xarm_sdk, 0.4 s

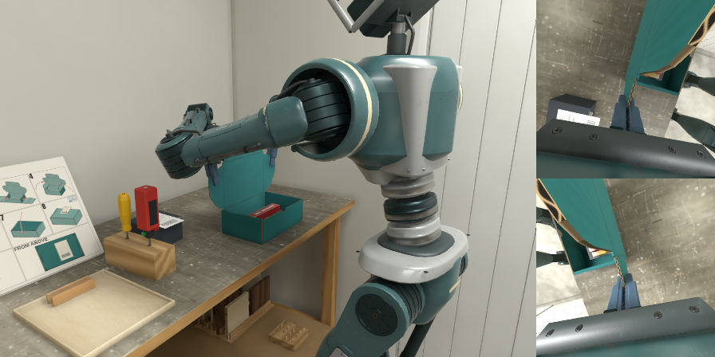R 589 -221 184, -4 25 -97, 100 10 -1, 2. L 541 80 182, 4 -24 -97, -98 -21 1, 2. Base. Camera -367 804 507, 66 -70 -27, -73 -69 0
right.set_servo_cartesian([589.3, -220.6, 183.6, -179.2, -14.5, 95.3])
right.set_gripper_position(17)
left.set_servo_cartesian([541.2, 80.4, 182.3, 179.3, -13.8, -77.7])
left.set_gripper_position(17)
base.move(0.0, 0.0, 0.0)

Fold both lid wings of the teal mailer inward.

right.set_servo_cartesian([566.2, -220.0, 182.7, -181.1, -15.5, 71.6])
right.set_gripper_position(0)
left.set_servo_cartesian([519.2, 71.8, 181.3, 182.1, -14.7, -54.1])
left.set_gripper_position(3)
base.move(0.1, 0.0, 0.0)
